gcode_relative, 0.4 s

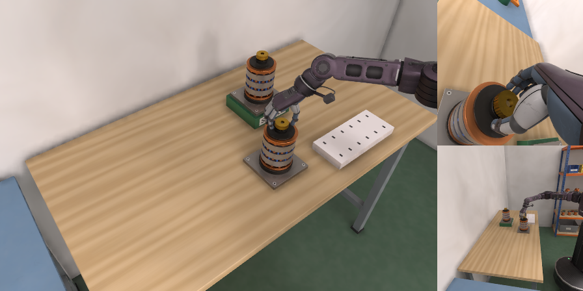R 577 -390 184, 0 1 -100, 85 52 0, 51, tips 13 7 104, 18 71 105, 3 71 106, -11 71 102, -23 76 92. Base. Camera 444 391 891, 27 -64 -72, -92 -39 0

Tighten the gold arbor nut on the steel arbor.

G91 G1 X0.0 Y0.4 Z0.3 A-0.3 B-0.3 C1.2 S51.6
